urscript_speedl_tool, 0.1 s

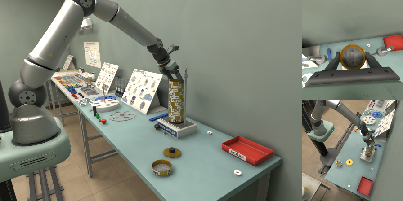R 128 210 1041, 50 82 29, 50 0 -87, 79. Base. Camera 500, -1 29 96, 100 3 0

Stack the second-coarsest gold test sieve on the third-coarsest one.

speedl(in_tool([0.000, 0.000, 0.000, 0.00, 0.00, 0.00]), a=5)
rq_move(37)
set_base([0.000, 0.000, 0.00])
